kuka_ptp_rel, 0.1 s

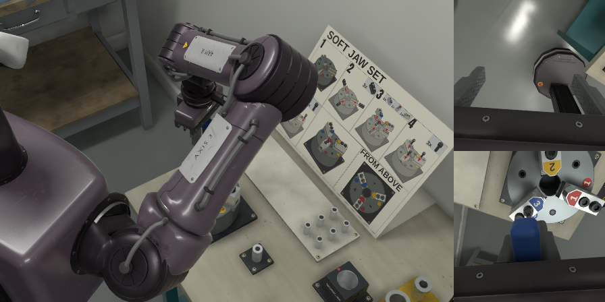R joints 132 15 -130 107 -53 31 -90, 457 -62 1058, 0 0 -100, -100 3 0, 19. L joints -25 145 26 90 -78 48 121, 496 347 1214, 0 0 -100, 0 -100 0, 110. Torso joints 778. Base. Camera -191 -500 1973, 55 31 -78, 51 -86 1

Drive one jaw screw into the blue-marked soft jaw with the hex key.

R: PTP_REL {A1 -0.25, A2 0.10, A3 0.04, A4 -0.03, A5 -0.02, A6 -0.20, A7 -12.10}
R: GRIP(0.1)
